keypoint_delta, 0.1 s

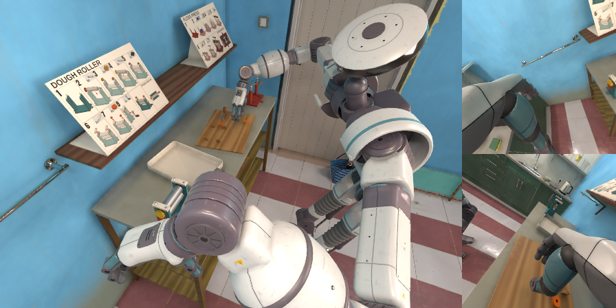R 54 867 1317, -1 100 -2, -44 -2 -90, 44, tips 21 26 153, 34 90 154, 9 90 154. L -137 501 222, 0 100 0, 100 0 -1, 119, tips 21 14 152, 30 -130 154, 6 -130 154. Base. Camera 1796, 0 67 75, 100 0 0

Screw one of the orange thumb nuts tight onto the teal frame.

R525510549501500498504502507t500500501i500501500m500500500 L500500500 B500500500
